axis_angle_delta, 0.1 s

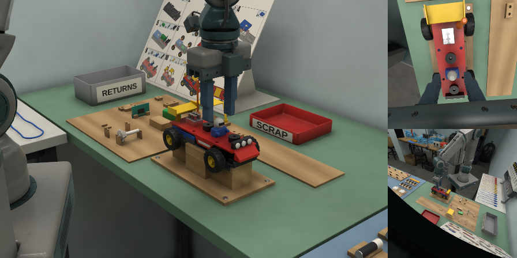R 142 -405 128, 0 0 -100, 52 -85 -1, 40. Base. Camera -752 -260 476, 92 -10 -39, -11 -99 -1

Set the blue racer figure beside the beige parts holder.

position: 0.0 0.0 -0.4; rotation: 0.33 0.71 -0.62 0.1
base: 0.0 0.0 0.0
